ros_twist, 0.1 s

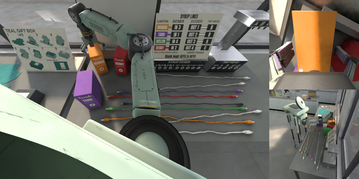R 644 533 142, 12 13 -98, 73 -68 0, 120. Base. Head 24 57. Camera 220 28 548, 50 22 -84, 41 -91 0

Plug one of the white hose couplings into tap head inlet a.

twist: {linear: {x: 0.000, y: 0.000, z: 0.000}, angular: {x: 0.00, y: 0.00, z: 0.00}}
gripper: {position: 0.120}
cmd_vel: {linear: {x: 0.000, y: 0.000}, angular: {z: 0.00}}
head: {pan: 0.00, tilt: 0.00}
